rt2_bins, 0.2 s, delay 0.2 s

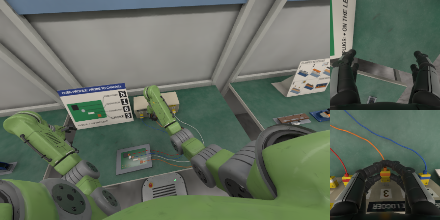R 537 -19 59, -3 0 -100, 2 100 0, 0, tips 19 -3 146, 18 6 148, -18 18 146, -18 -16 146. L 419 477 136, 5 -3 -100, -96 -27 -4, 126, tips 18 74 147, 18 -74 147, -18 -74 147, -18 74 147. Base. Head -11 55. Camera 105 -11 765, 56 -11 -82, -18 -98 0

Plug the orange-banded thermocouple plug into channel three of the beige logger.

0 132 128 128 128 128 128 255 128 128 128 128 128 128 128 128 128 128 128 128 128 128 128 128 128 128 0 128 128 128 128 128 128 128 128 128 128 128 128 128 128 128 128 128
